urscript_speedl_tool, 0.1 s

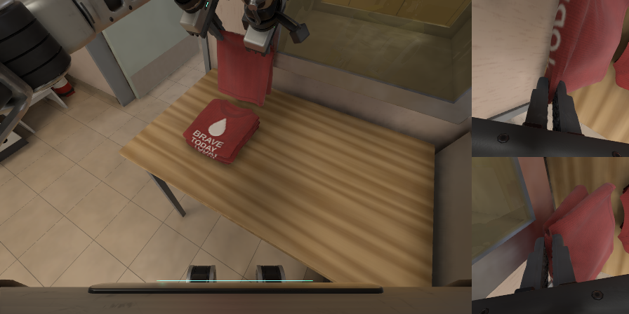R 81 258 519, 21 78 59, -38 62 -69, 7. L -44 258 588, 39 78 49, -38 62 -69, 7. Base. Head 0 56. Camera 1262, 0 83 56, 100 0 0

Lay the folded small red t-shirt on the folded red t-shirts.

speedl(in_tool([0.003, 0.024, 0.027, 0.08, 0.00, -0.01]), a=5) # right
rq_move(241) # right
speedl(in_tool([-0.001, 0.019, 0.031, 0.07, 0.00, 0.01]), a=5) # left
rq_move(239) # left
set_base([0.000, 0.000, 0.00])
set_head([0.00, 0.00])
